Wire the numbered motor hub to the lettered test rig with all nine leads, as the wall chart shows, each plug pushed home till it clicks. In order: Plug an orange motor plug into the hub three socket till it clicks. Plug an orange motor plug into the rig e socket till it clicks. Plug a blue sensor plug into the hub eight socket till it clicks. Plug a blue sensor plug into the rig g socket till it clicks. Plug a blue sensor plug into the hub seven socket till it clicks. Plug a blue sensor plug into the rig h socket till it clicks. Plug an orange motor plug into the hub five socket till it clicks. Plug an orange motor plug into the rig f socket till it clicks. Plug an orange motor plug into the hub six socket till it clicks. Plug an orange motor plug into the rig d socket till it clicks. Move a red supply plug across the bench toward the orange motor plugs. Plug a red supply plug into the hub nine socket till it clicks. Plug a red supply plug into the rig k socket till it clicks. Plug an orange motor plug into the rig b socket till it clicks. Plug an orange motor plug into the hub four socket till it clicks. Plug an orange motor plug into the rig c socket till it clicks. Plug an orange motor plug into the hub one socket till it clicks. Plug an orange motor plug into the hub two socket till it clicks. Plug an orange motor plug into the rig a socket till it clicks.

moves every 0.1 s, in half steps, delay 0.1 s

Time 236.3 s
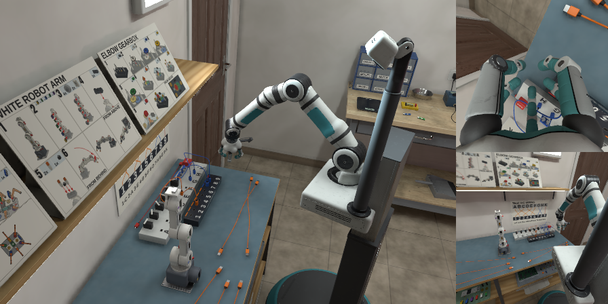C532 R527790692507587548439542433046t500469647i529491647m518525647r482525647l471491647e581659627

R597540471512484468500
R595544470514484469500
R593550472514482469500
R588554472512482470500
R574558475510484474500
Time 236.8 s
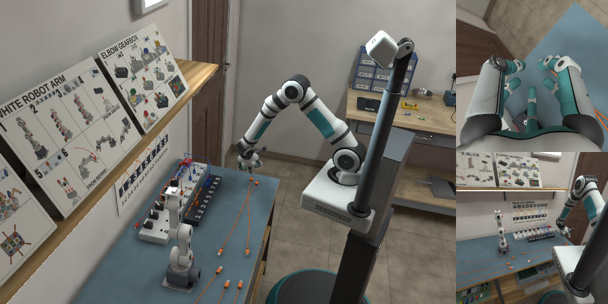C532 R552803685521577560466564431046t500469647i529491647m518525647r482525647l471491647e578662626

R558560482508488479500
R537552488504492489500
R519538495501496496500
R507518498
R502504501500500500500
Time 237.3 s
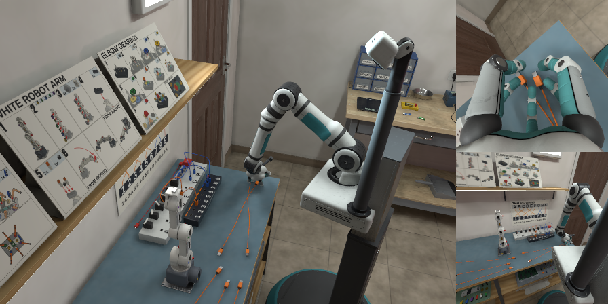C532 R558813683523573564474568431046t500469647i529491647m518525647r482525647l471491647e572670628

hold
hold
R500508506500506500500
R496518511500512500500
R496524509500510500500
R499524502t500502500i498501500m499498500r501498500l502501500
